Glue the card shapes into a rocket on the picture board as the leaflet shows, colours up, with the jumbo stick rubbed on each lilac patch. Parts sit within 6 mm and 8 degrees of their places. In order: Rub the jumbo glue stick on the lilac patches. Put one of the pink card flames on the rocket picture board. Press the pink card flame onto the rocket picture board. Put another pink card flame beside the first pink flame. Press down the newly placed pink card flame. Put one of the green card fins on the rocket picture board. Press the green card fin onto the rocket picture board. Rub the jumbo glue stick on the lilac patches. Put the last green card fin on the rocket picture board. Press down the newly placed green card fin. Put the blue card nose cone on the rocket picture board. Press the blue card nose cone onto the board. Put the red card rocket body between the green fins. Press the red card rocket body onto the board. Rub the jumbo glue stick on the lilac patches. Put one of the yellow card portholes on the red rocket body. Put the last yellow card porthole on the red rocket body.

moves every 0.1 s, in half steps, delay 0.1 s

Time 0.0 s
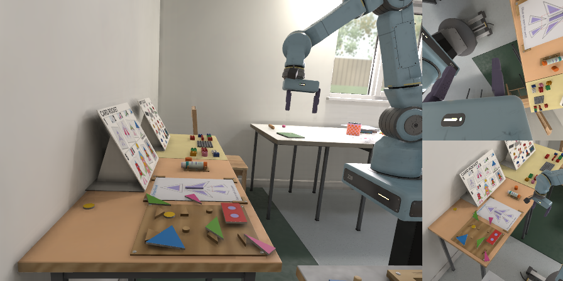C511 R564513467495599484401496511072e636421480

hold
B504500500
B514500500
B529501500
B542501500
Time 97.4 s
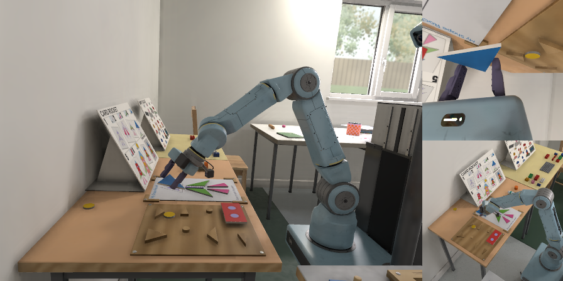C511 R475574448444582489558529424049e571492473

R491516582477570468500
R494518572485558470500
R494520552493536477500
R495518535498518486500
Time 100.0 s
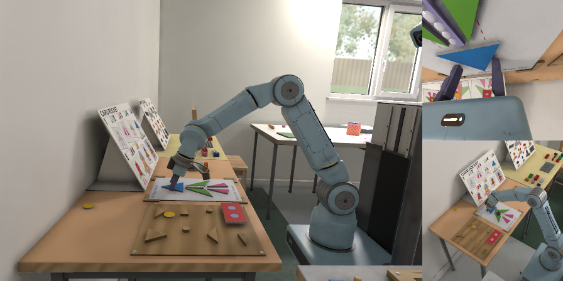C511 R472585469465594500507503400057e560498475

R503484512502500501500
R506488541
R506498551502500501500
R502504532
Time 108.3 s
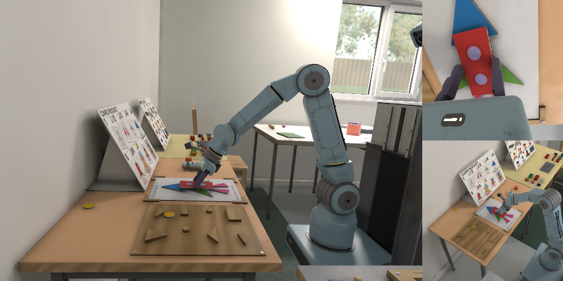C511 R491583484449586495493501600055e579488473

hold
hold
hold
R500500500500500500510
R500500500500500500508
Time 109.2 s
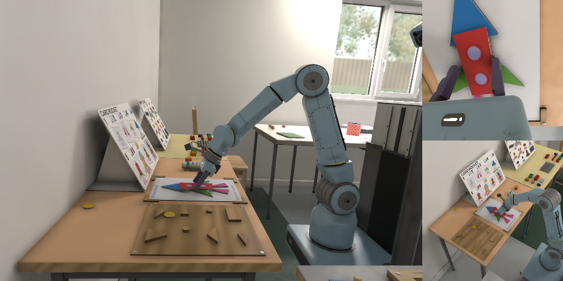C511 R491583484449586495493501600063e579488473

R501486486498500499500
R499490456493500499500
R500498449
R501504467
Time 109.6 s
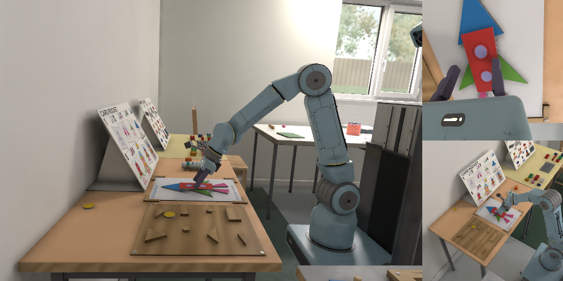C511 R491581480449586493493503600063e581488471

R501508486
R500512497
R500510500
hold
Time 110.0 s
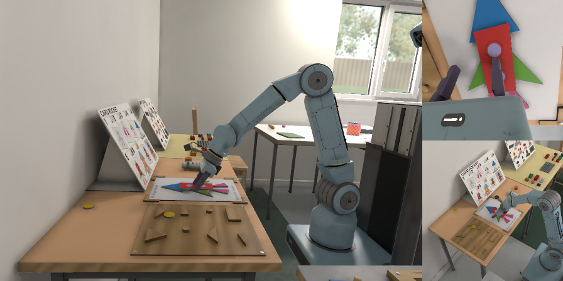C511 R491582476449586493493504600063e580488470

hold
R502490501500500500484
R502474501
R501462511
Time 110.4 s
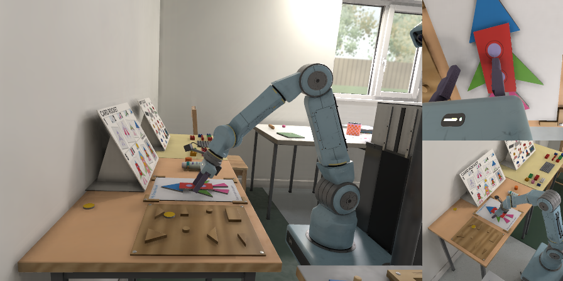C511 R491582476449586493493504600062e581488470

R500460526502502501500
R502458555502502507500
R502460584500500513500
R503468605499500517500
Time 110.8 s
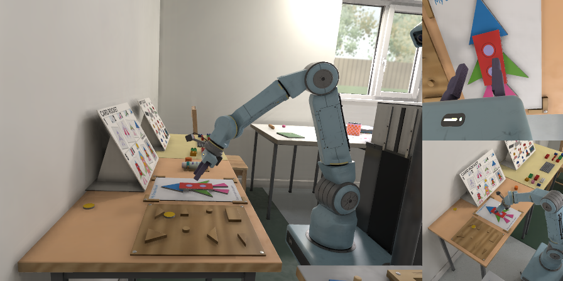C511 R491574482447584494494503600047e586486471

R502478612501500518500
R503486615502500520500
R502490612501500521500
R503496615501500521500
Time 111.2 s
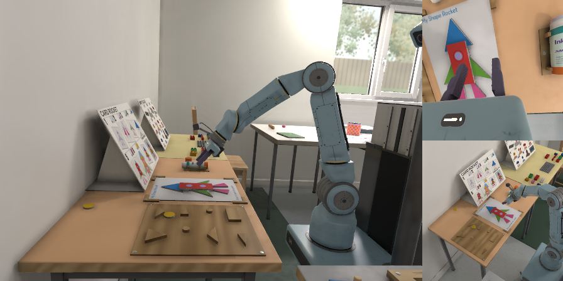C511 R492568505436576494493502600047e588486481

R504500623501500521500
R503504618501500521500
R503510602502500517500
R502514581503500512500
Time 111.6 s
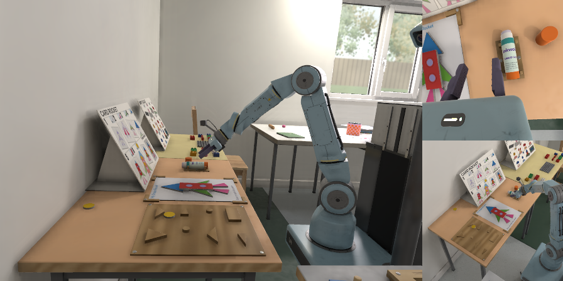C511 R492568530425565494493501600047e583488492

R503518551502498507500
R502514527
R501508511
hold
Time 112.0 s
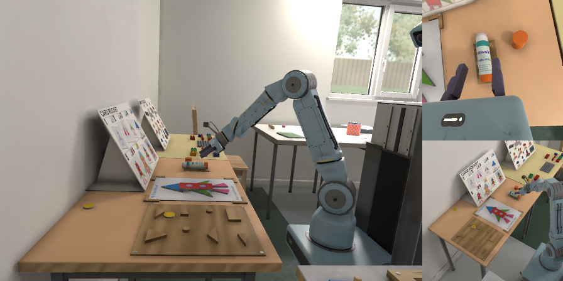C511 R493571543421561494493499600047e579491499

hold
hold
hold
R495510496499500502500
R491522492
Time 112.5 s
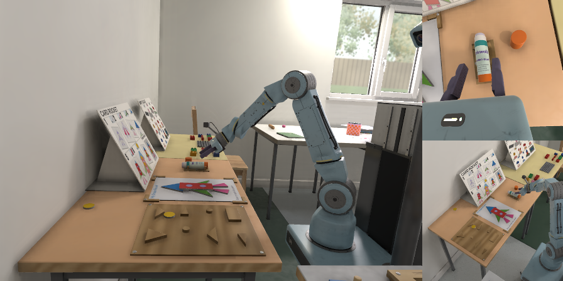C511 R493571543421561495493499600047e579492499

R485528490
R485528490
R488526490
R489524491
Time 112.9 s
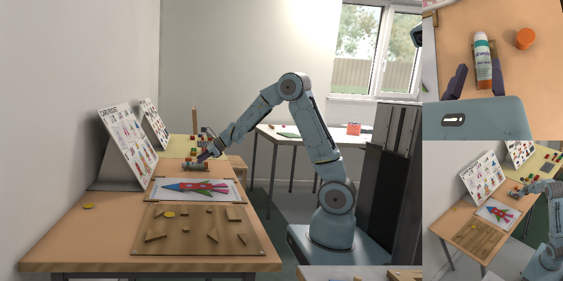C511 R490577542420560494493500600047e575493501

R494522495499500502500
R498524499
R501520496
R501514493
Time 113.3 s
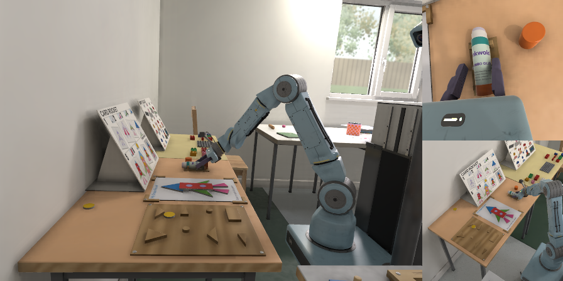C511 R489582541420560494493500600047e572495502

R501506493
hold
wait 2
R500502500
hold
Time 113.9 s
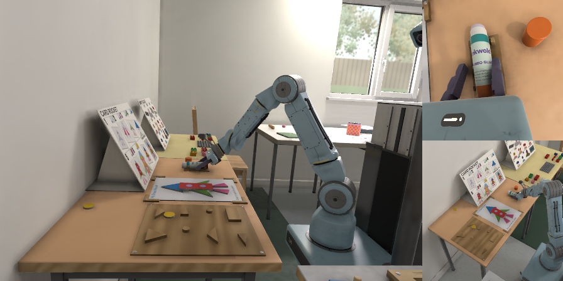C511 R489583540420560494493500600047e571496502

hold
hold
R500500497500500500460
R500500497500500500460
R500500500500500500460
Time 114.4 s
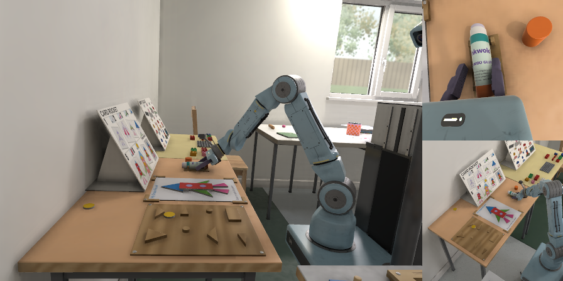C511 R489583540420560494493500600046e571496502

R500500500500500500462
hold
hold
hold
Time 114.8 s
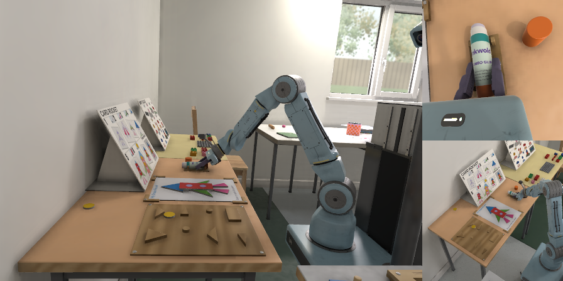C511 R489583540420560494493500600029e571496502

R500500500
R500496500
R503490503
R503482503
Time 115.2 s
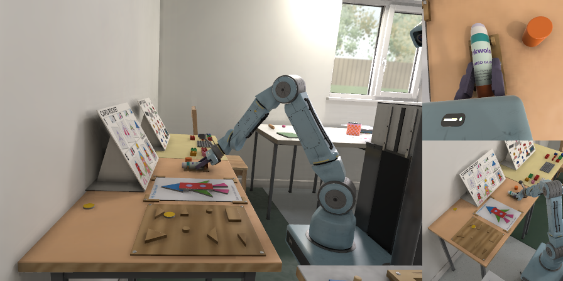C511 R489583540420560494493500600028e571496502

R502474501
R501462493506498499500
R503448480513492500500
R506442461530474498500
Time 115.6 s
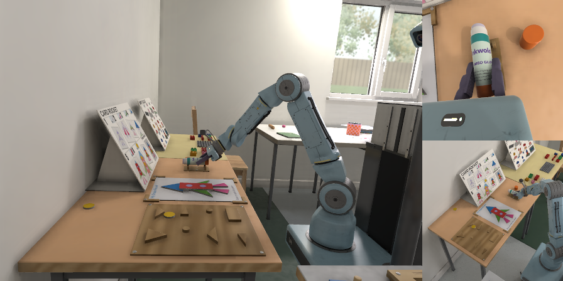C511 R489578539420560495492499600028e575493500

R509450443552452496500
R510462433568438495500
R511472435572432499500
R510480439570432499500
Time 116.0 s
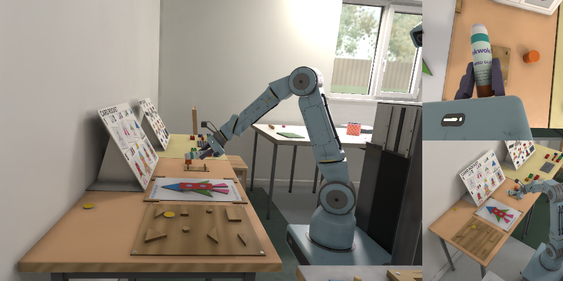C511 R491567528423564492462465586028e584488492

R509484441568430498500
R509488441570428499500
R511490442566428501500
R510490439564426503500
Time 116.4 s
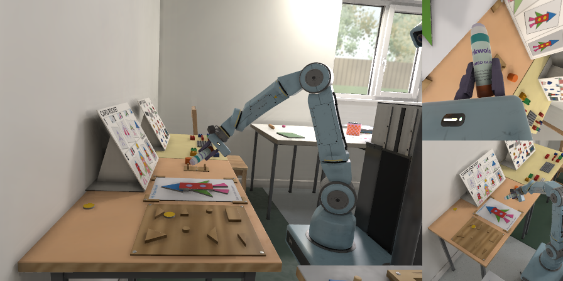C511 R493564515429569488431433528028e590485487

R509492441564426503500
R509494441563424504500
R511496442560422505500
R511498442557422505500
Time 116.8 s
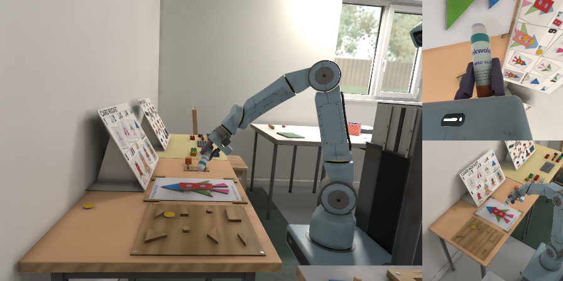C511 R496562502434574485438436455028e595484483

R510498439558420508500
R510500439557418509500
R510502439554418510500
R510502439549422509500
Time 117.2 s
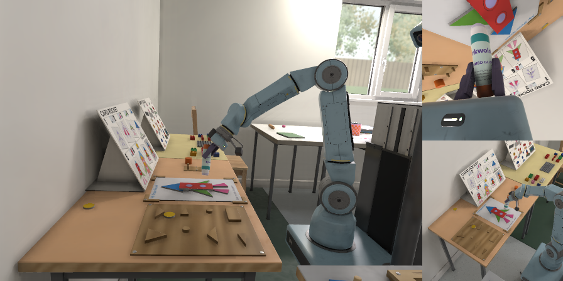C511 R498562489441578480484464408028e598483481

R509504443542432508500
R508510452532448508500
R506516464519468505500
R505514478509484502500
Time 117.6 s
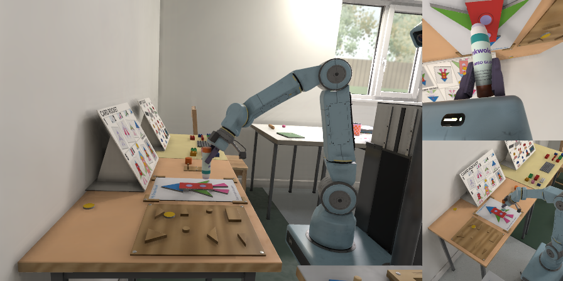C511 R500563477446581477534496406028e599483479

R502508488
hold
hold
hold
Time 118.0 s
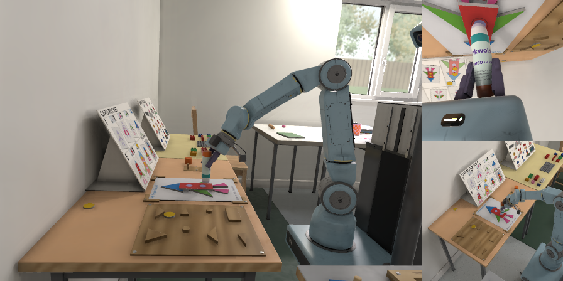C511 R501565474447582477541500409028e598483478

hold
R501500498
R503504497502500501500
R504508495503500503500
R503508497
R501506498
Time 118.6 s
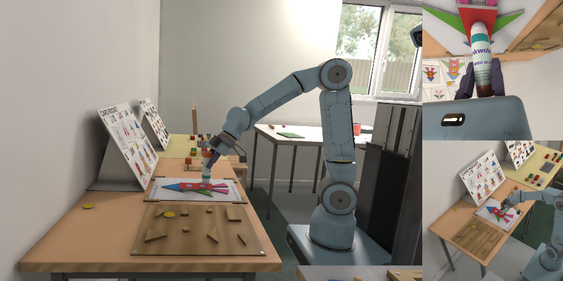C511 R501566474446581477541502409028e598483478

R500506500
R500506500
R500506500
R500506500
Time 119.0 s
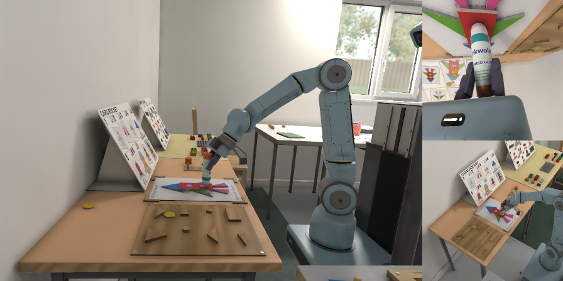C511 R501567473446581478541502409028e598483478

R500506500
R500506500
R500506500
R500500500
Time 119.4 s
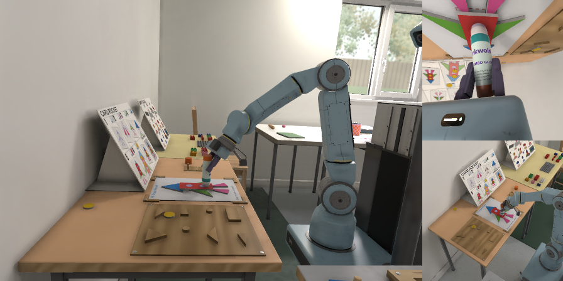C511 R501568473446581478541502409028e597483479

hold
hold
hold
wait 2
R492500504503500500500
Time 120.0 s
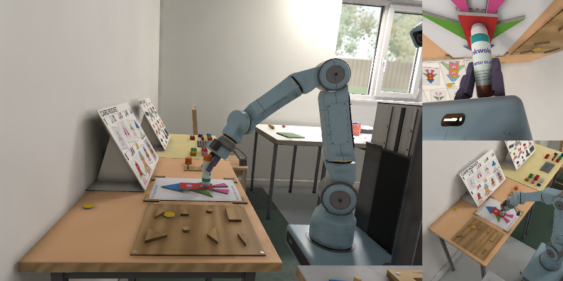C511 R501568473446581478541502409028e597483479

R485502506
R483502499
R488502490
R498502483
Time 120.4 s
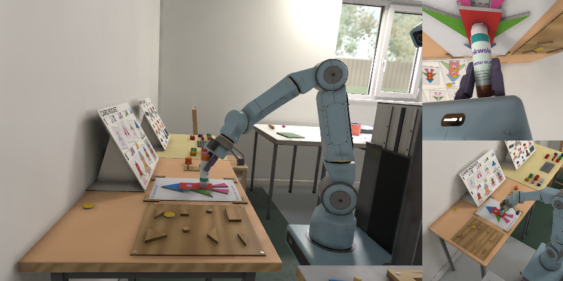C511 R499568474447582479541503409028e595484479

R510502485502500501500
R515502497
R514502508501500498500
R503502515
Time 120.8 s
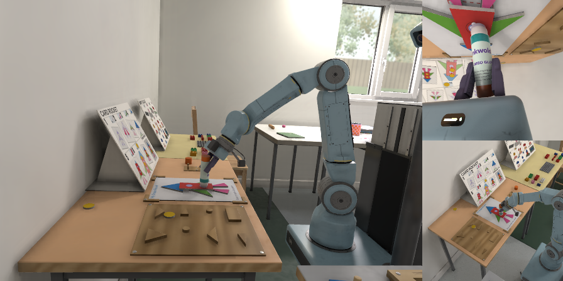C511 R500568471446581479541504409028e596483478

R492502514
R483502505
R483500492
R489494491
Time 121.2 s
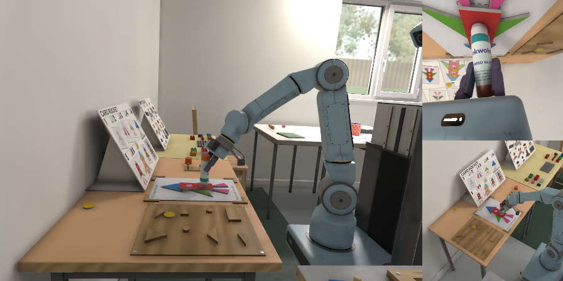C511 R499568473447582480541504409028e595484479

R491486495
R474486500
R454494499
R457506499497500500500
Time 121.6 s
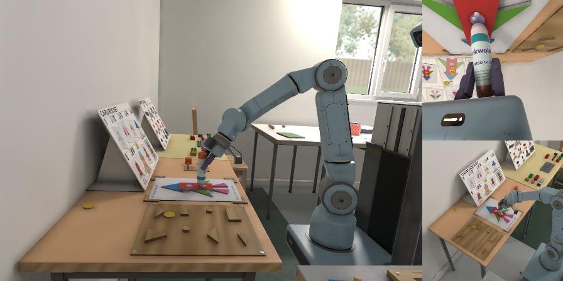C511 R496566472446582480541504409028e593484479

R476510498
R490510500
R497508500
R494504508
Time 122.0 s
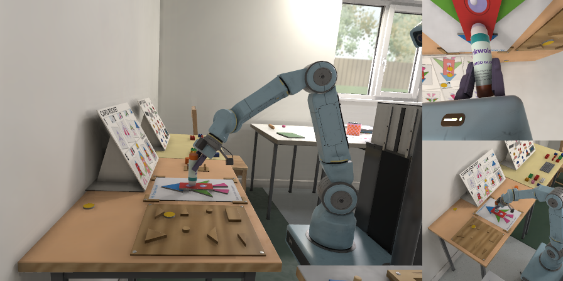C511 R489568472446582479541503409028e587486480

R487502510
R483502502
R486502489
R497502482
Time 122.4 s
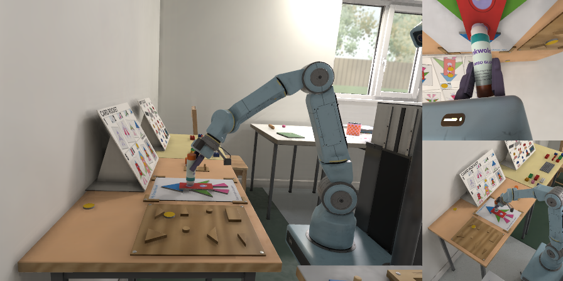C511 R487568473446582479541503409028e585486480

R510502485
R517502495501500498500
R514502508
R503502515
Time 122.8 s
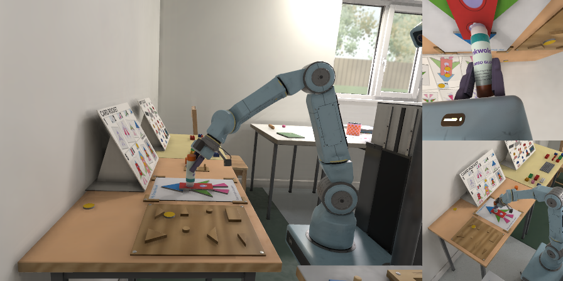C511 R488568471446582479541504409028e586486479

R490502515502500501500
R484502500
R486502489
R489502488
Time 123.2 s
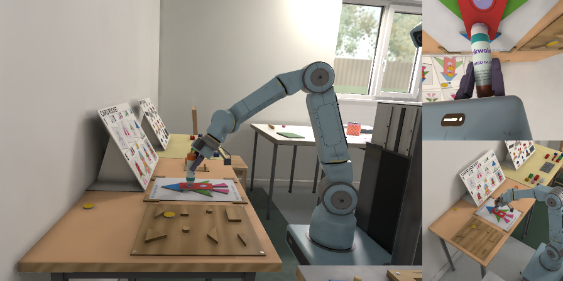C511 R487568473446582480541504409028e585486480

hold
hold
hold
R498498499
R498492499
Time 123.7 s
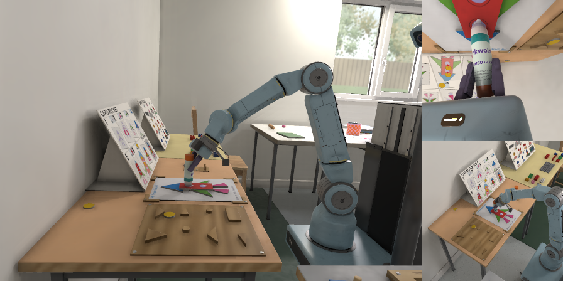C511 R486568472446582480541504409028e584487480

R500480500
R504470501
R519466502498500499500
R537468504
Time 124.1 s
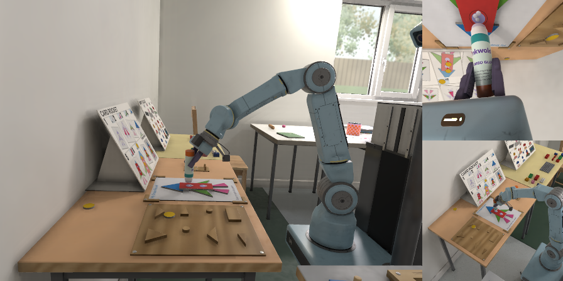C511 R486564472446582480541504409028e586486479

R556488507496500499500
R565510509494500498500
R549522509496500499500
R529522505
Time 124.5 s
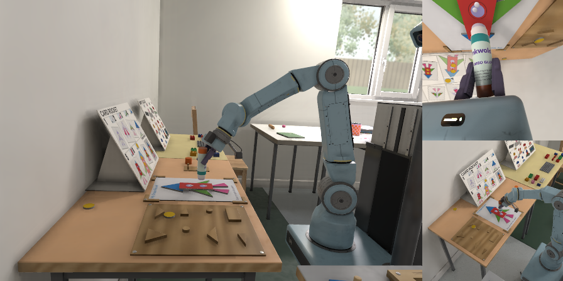C511 R498563473447582477540501409028e596483478

R512516502498498499500
hold
hold
hold
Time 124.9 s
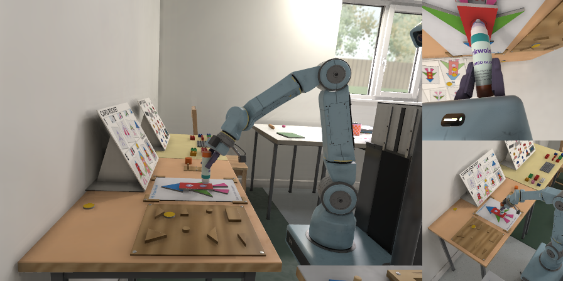C511 R500565474447582476541500409028e598483478

hold
R503500500502500501500
R504504498504500501500
R504508495506502502500
R503508497506502502500
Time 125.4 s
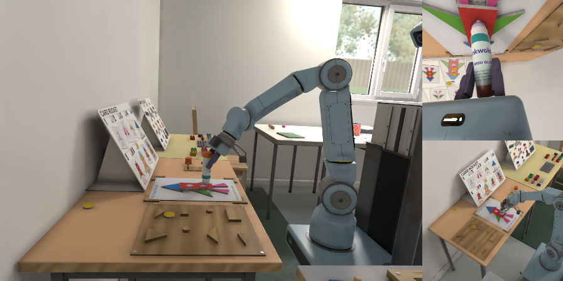C511 R501566473447582478541502409028e598483478

R503506497
R501506498
R500508500
R500508500
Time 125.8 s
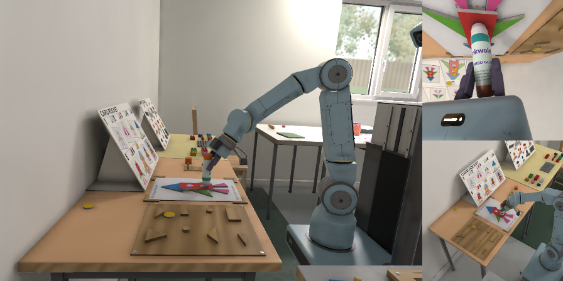C511 R501567473446582480540504409028e598483478

R500506500
R500506500
R500500500
hold
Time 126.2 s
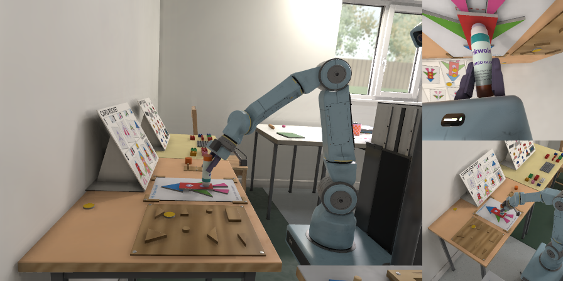C511 R501568473446582480540504409028e597483478

hold
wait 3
R492500507
R486502512500498497500
R483502502
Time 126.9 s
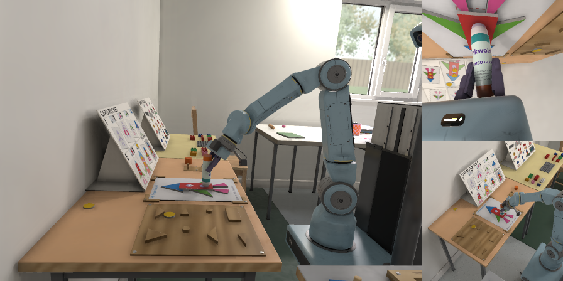C511 R501568473446582480540504409028e597483478

R486502489
R497502482502500501500
R510502485
R517502495
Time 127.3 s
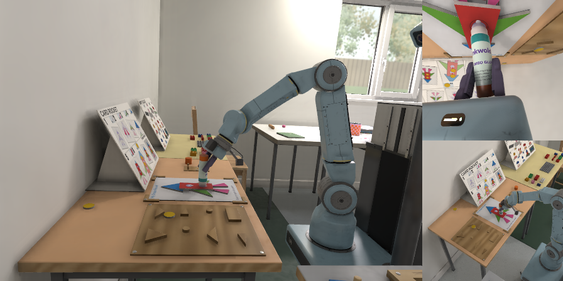C511 R498568472447582480541504409028e595484478

R514502508
R503502515501500498500
R490502515
R485502503
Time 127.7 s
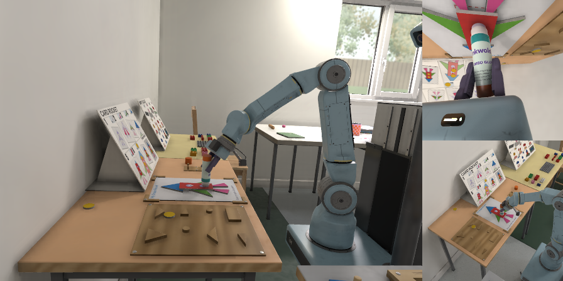C511 R501568473447582480541505409028e597483478

R485500490
R490494490
R490486497
R473486499
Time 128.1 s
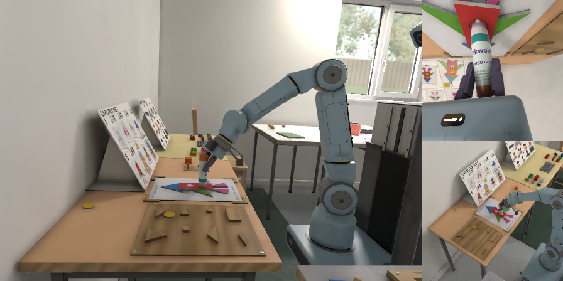C511 R498568472447583480541505409028e594484478

R453496498497500500500
R457506499
R476510501
R490508500
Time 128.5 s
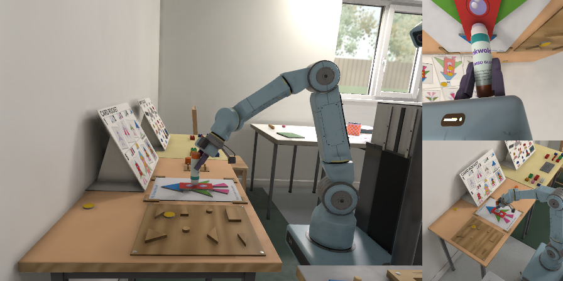C511 R490567472447582479541504409028e588485479

R496506502
R493504505
R488502508
R484502500
